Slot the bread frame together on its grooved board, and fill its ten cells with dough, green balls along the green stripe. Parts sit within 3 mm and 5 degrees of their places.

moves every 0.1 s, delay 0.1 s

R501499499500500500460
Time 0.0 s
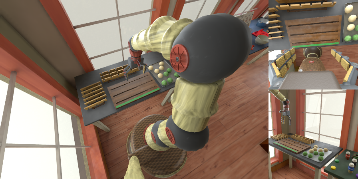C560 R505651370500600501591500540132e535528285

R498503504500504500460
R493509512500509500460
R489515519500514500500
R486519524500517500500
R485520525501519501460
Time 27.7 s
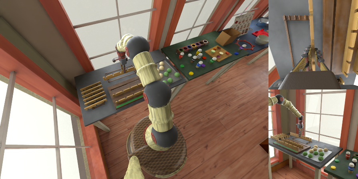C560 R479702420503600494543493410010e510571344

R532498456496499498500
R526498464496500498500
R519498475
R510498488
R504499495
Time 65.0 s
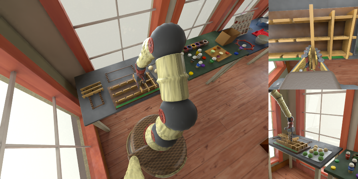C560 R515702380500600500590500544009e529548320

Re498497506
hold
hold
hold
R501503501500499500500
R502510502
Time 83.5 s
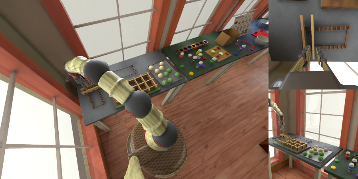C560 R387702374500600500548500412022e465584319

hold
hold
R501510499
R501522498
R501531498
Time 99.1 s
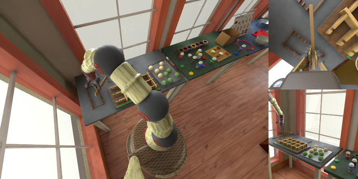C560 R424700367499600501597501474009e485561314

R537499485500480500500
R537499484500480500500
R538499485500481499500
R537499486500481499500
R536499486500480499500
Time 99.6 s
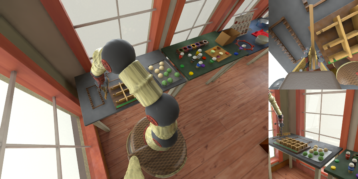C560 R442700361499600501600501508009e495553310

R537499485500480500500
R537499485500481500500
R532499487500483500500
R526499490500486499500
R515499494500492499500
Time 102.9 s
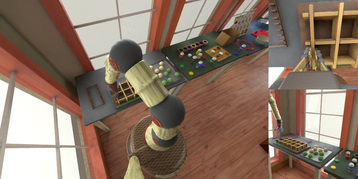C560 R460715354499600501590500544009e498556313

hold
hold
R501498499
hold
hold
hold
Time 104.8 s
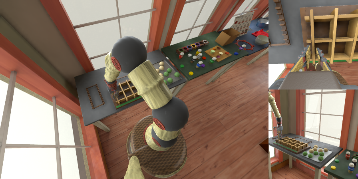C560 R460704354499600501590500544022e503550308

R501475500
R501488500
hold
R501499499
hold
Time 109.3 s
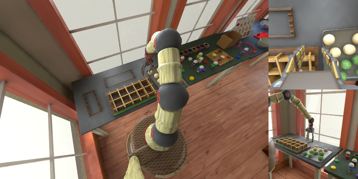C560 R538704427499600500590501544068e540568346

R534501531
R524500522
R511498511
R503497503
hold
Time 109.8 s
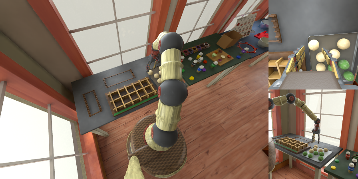C560 R549705437499600500590501544068e545574351

hold
hold
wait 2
R498498499
hold
hold
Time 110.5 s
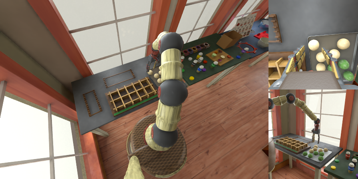C560 R548705437499600501590500544068e545574351

hold
R501507499
R503517498
R503526498
R502527499
R500524498500500499500
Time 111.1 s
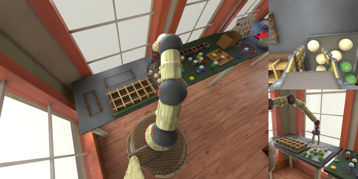C560 R549713437499600500590500544068e546579355

R500519497500500499482
R499510498
R500504499
hold
hold
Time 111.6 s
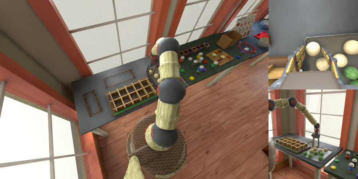C560 R549720437500600500590500544066e546583356

hold
hold
hold
hold
hold
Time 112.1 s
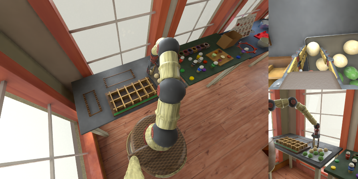C560 R549720437500600500590500544051e546583357

hold
R499484498
R498468496
R495451489
R490449476
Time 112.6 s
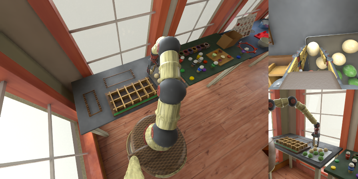C560 R549713436500600501590500544050e545575352

R484461461
R479479449
R476494442
R476499442
R476501442
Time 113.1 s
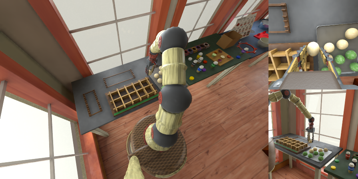C560 R541701415500600501590499544050e540558336

R477502444
R481501454
R487500466
R493499483
R498499493
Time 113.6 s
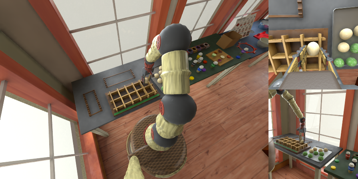C560 R532702393500600501590499544050e537552326

hold
hold
hold
hold
R500503500
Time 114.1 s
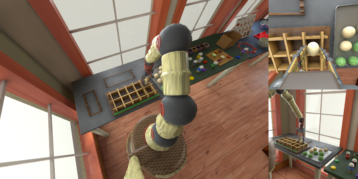C560 R532702392500600500590500544050e537552326

R500509500
R500512500
R499510500500500500508
R500506499
hold
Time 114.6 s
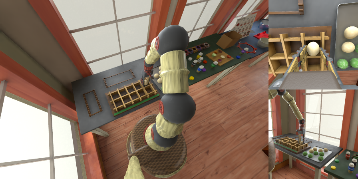C560 R531708393500600500590500544050e536555329

hold
hold
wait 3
R500498499500500500467
hold
hold
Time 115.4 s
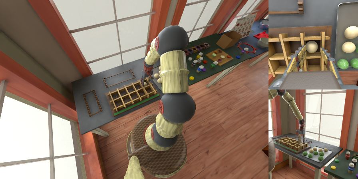C560 R532708393500600500590500544059e536555329

hold
hold
hold
hold
hold
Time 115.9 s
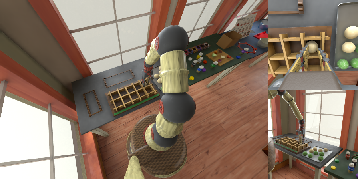C560 R532707393500600500590500544026e536555329

R497499499
R493500500
R492501500501500500500
R495502500
R501501500
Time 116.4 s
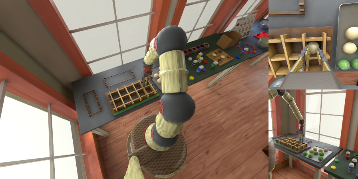C560 R529708393500600501590500544026e535555330

R506500503
R508496504500500500533
R505488503
R502485500500500500500
hold
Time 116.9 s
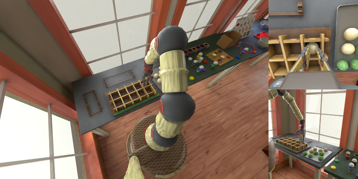C560 R531706395500600501590500544026e536554329

R500496498
hold
hold
hold
hold
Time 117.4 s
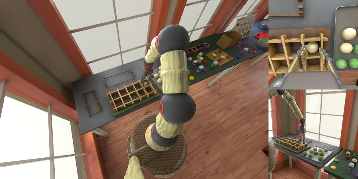C560 R531705395500600501590500544056e536554329

hold
hold
R511498496500502500510
R523498494500505500500
R538499490500508500500
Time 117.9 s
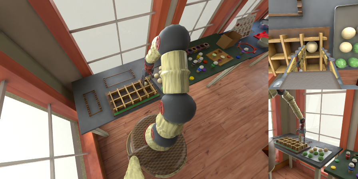C560 R536705394500600501591500542059e539553328

R546499488500509500500
R551499487500510500500
R551498488500510500500
R551499487500510500500
R550499487500510499500
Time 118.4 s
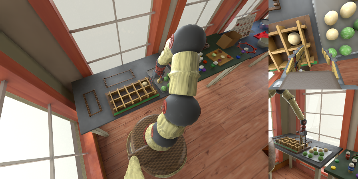C560 R560705389499600501597501526069e551552326

R549499487500510499500
R546498488500510499500
R536498490500508499500
R525498493500505499500
R512499496
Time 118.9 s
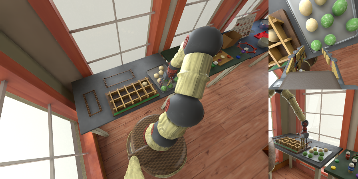C560 R580705384499600501599501512069e560552323

R504499498
hold
hold
R501507499
R502517499
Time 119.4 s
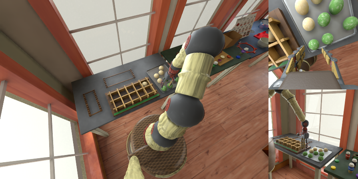C560 R581706384500600501599500512069e561553324

R502526499
R502527500
R500524498
R500519498500501499482
R499510499
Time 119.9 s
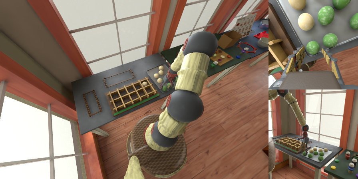C560 R582719384500600500599500511069e564561331

R499505499
hold
hold
hold
R500498499
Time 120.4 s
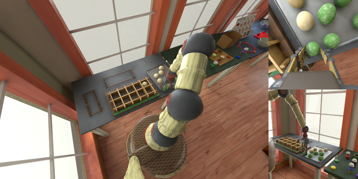C560 R582721384500600500599500511056e564562332

hold
hold
hold
hold
R499485499
R498471498501499500500
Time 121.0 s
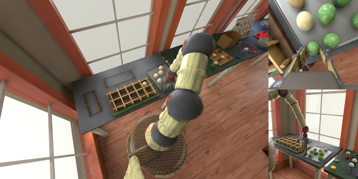C560 R582720384500600500599500511051e564561331

R491456498501497500500
R481453494500495500500
R466461492500492500500
R454476489499490500500
R446491487499488500500
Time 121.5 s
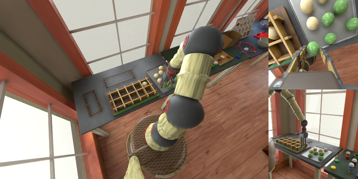C560 R572702382501600501598499519051e554549320

R444498488499487501500
R445502487500486501500
R448503487500487501500
R457502488500489501500
R469501491500492501500
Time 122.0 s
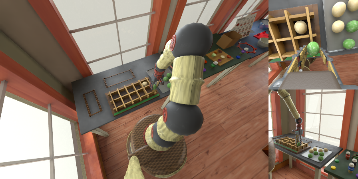C560 R546702376501600501592499540051e543546316

R484500496
hold
hold
hold
hold
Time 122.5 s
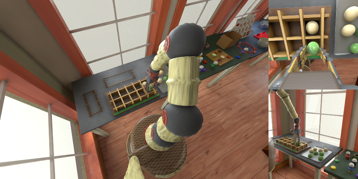C560 R541703374500600501590499544051e541546316

R500503500
R500508500
R500512500
R500510500500500500507
R500506499
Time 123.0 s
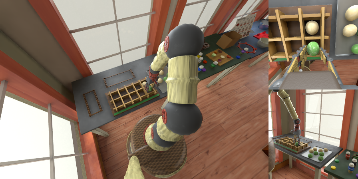C560 R541706375500600500590500544051e541549319

hold
hold
R500498499
hold
hold
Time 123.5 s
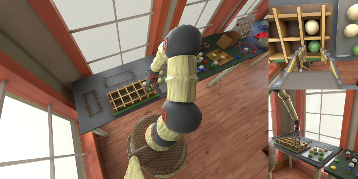C560 R541707375500600501590500544058e541549320

hold
R500498499500500500469
hold
hold
hold
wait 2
